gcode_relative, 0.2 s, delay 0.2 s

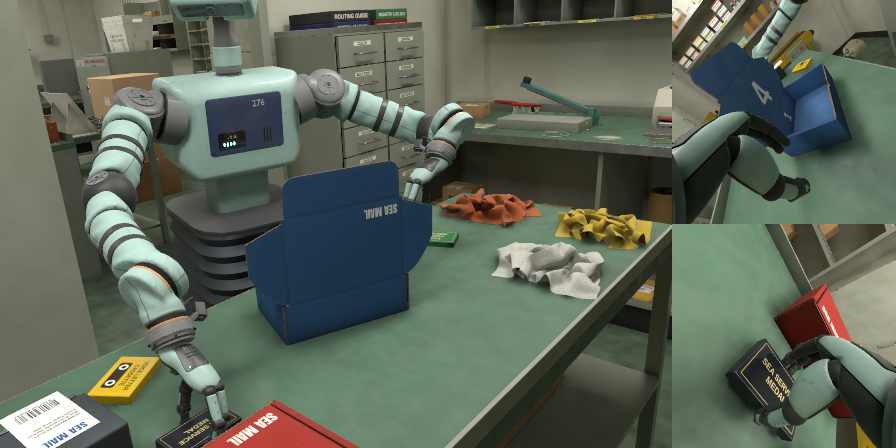R 688 -368 23, 6 -20 -98, 96 29 -1, 53, tips 13 5 105, 17 71 105, 3 71 105. L 461 197 146, -1 -16 -99, -36 92 -14, 44, tips 12 -11 104, 18 -67 105, 4 -67 105. Base. Camera 1337 -525 510, -81 49 -32, 53 84 -7

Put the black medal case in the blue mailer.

T1 G91 G1 X-13.7 Y4.3 Z37.0 A0.2 B-0.4 C2.0 S38.9
